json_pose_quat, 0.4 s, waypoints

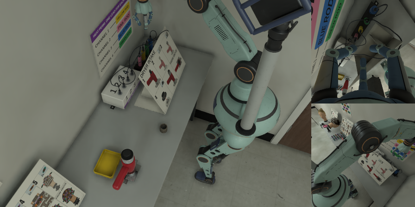R 603 -172 308, -2 1 -100, -99 -11 2, 37, tips 0 -26 147, 23 13 146, -23 13 147. Base. Camera 54 960 1276, 23 -54 -81, -92 -39 0
{"arm": {"position": [0.603, -0.172, 0.308], "rotation": [0.003, 0.746, -0.665, -0.012], "gripper": 0.037, "thumb": [0.000, -0.026, 0.147], "index": [0.023, 0.013, 0.146], "middle": [-0.023, 0.013, 0.147]}, "base": [0.000, 0.000, 0.000]}

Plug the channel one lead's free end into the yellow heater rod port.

{"done": true}
